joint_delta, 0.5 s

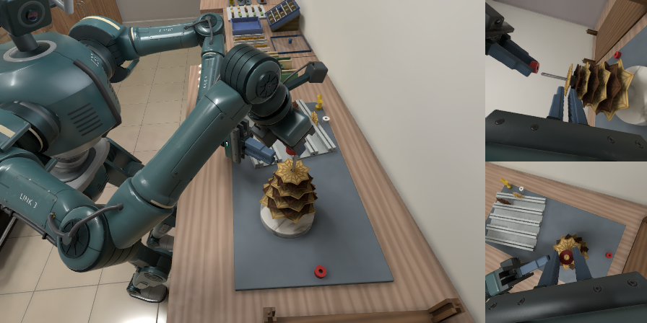R joints 88 26 -53 75 -103 95 -1, 601 -118 277, 34 34 -88, 71 -70 1, 24. L joints 95 18 -115 108 -17 -61 28, 554 -71 190, 86 -51 0, 0 -1 -100, 9. Torso joints 339. Base. Camera 568 -501 635, -12 67 -73, 99 13 -4

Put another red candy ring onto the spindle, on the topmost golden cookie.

R502482493475492490493495 L500500500500500500500501 B500500500
